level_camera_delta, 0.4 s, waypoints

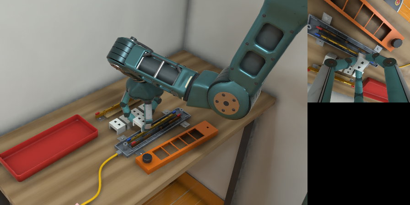R 6 670 793, -1 100 -1, -71 -1 -70, 31, tips 0 -15 149, 25 14 152, -24 14 153. Base. Camera 733, 3 61 79, 100 -5 0

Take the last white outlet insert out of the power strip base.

R529501596498500502485t500512494i468483482m533483481 B500500500
